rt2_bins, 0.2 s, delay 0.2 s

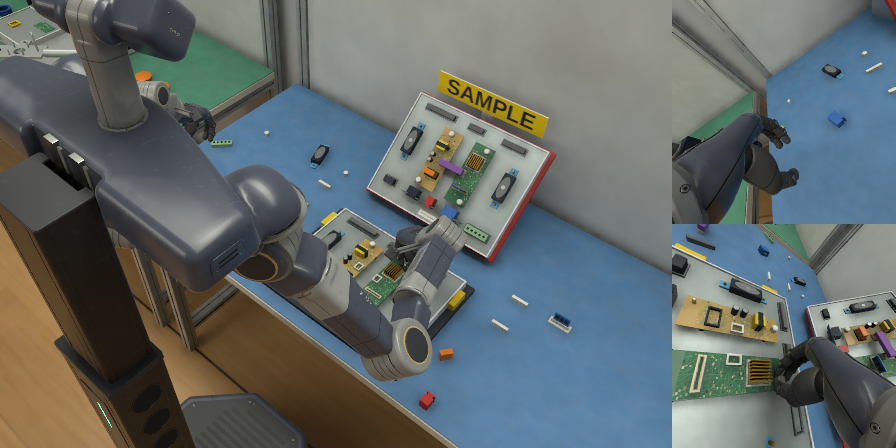R 508 -205 858, 2 -1 -100, 50 87 0, 5, tips 15 37 124, 24 57 125, 6 58 125, -10 43 56, -22 41 51. L 419 397 952, 0 0 -100, -98 -21 0, 40, tips 15 -19 124, 24 -74 125, 7 -74 125, -10 -40 66, -21 -39 59. Base. Camera -307 -677 1978, 52 44 -73, 65 -76 1

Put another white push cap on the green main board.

0 128 128 128 128 128 128 255 128 128 128 128 128 128 128 128 128 128 128 128 128 128 128 128 128 128 128 128 128 149 128 128 128 128 128 128 128 128 128 128 128 128 128 128 128 128 128 128
